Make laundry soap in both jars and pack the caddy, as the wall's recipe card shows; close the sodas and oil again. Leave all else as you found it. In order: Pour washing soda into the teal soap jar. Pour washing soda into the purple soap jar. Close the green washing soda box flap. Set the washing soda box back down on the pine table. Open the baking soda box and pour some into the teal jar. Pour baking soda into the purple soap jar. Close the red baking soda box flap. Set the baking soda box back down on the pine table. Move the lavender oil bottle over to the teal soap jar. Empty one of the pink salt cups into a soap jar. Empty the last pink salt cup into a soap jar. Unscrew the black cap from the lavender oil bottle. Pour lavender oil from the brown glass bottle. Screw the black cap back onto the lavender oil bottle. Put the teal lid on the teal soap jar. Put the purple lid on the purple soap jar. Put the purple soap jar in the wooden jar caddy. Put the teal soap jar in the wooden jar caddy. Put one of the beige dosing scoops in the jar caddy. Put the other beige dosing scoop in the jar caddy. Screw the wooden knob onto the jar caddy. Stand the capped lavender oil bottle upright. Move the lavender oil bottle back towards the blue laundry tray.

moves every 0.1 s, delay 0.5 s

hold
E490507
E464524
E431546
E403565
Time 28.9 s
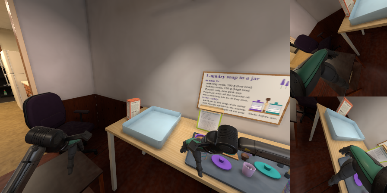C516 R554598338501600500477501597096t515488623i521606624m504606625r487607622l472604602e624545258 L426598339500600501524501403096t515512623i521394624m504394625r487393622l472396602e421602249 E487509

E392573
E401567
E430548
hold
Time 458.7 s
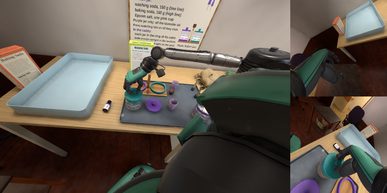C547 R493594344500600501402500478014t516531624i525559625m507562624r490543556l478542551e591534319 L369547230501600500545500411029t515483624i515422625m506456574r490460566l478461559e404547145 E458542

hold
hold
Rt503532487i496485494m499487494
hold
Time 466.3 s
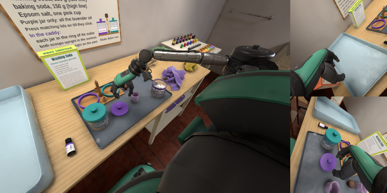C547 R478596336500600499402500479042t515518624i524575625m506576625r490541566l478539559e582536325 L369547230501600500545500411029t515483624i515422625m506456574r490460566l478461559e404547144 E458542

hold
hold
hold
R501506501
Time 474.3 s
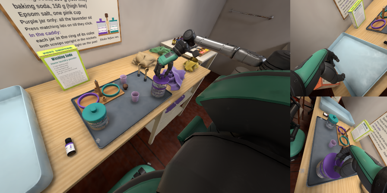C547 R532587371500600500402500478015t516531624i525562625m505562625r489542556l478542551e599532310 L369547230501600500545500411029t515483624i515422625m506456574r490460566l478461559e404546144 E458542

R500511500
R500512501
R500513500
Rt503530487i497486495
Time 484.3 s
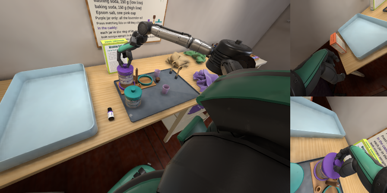C547 R479579383500600500405500532015t517531624i526562625m507561625r489542556l478542551e572534331 L369548230501600500545500411029t515483624i515422625m506456574r490460566l478461559e404547144 E458542

hold
hold
hold
hold
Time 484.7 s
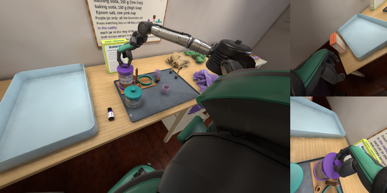C547 R479579383500600500405500532015t517531624i526562625m507561625r489542556l478542551e572534331 L369547230501600500545500411029t515483624i515422625m506456574r490460566l478461559e404546144 E458542

R501503500500500501500
R503509501
R504514502500500501500
R503515502500500502500
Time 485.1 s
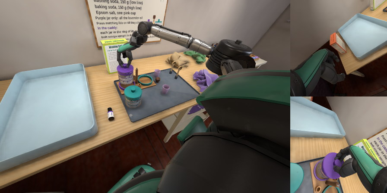C547 R479579383500600500405500532015t517531624i526562625m507561625r489542556l478542551e572534331 L369548230501600500545500411029t515483624i515422625m506456574r490460566l478461559e404546144 E458542

R501513500
R500510499
R500508499
R500508500
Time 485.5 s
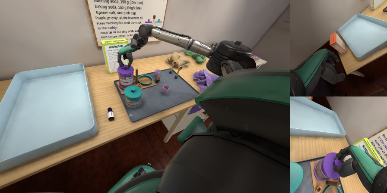C547 R480583383499600500405499532015t517531624i526562625m507561625r489542556l478542551e573535330 L369548230501600500545500411029t515483624i515422625m506456574r490460566l478461559e404546144 E458542

R500507500
R500504499
R501503499
hold
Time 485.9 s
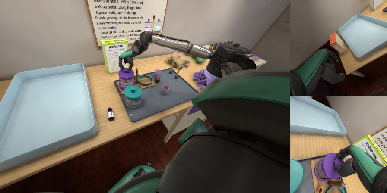C547 R480589384498600500405498532015t517531624i526562625m507561625r489542556l478542551e573537330 L369548230501600500545500411029t515483624i515422625m506456574r490460566l478461559e404546144 E458542

hold
hold
hold
Ri496487495m498483491
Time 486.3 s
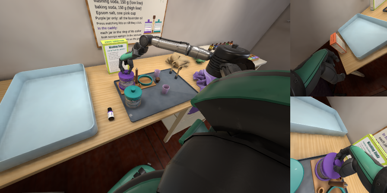C547 R480591384497600500405497532015t517532624i526562625m507561625r489542556l478542551e573538330 L369548230501600500545500411029t515483624i515422625m506456574r490460566l478461559e404547144 E458542

hold
hold
Rm501486493
hold
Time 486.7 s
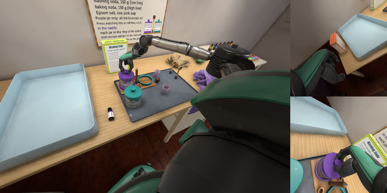C547 R480591384497600500405497532015t517532624i526562625m507561625r489542556l478542551e573538330 L369548230501600500545500411029t515483624i515422625m506456574r490460566l478461559e404547144 E458542

hold
hold
hold
hold
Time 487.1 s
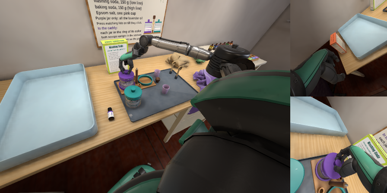C547 R480591384497600500405497532014t515532624i524562625m504561624r489542556l478542551e573538330 L369548230501600500545500411029t515483624i515422625m506456574r490460566l478461559e404547144 E458542

hold
hold
hold
hold
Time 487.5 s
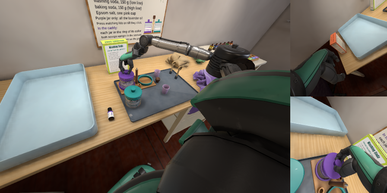C547 R480591384497600500405497532015t516532624i524562625m505561624r489542556l478542551e573538330 L369548230501600500545500411029t515483624i515422625m506456574r490460566l478461559e404547144 E458542

hold
hold
hold
hold
